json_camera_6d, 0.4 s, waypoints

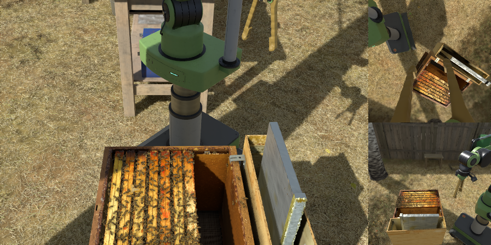R 212 -232 1166, -2 77 64, 74 45 -51, 75. Camera 1733, 2 -77 -64
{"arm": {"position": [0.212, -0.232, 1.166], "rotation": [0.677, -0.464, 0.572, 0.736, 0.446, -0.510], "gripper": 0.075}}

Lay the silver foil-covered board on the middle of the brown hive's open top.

{"arm": {"position": [0.172, -0.170, 1.125], "rotation": [0.599, -0.471, 0.648, 0.800, 0.389, -0.456], "gripper": 0.054}}
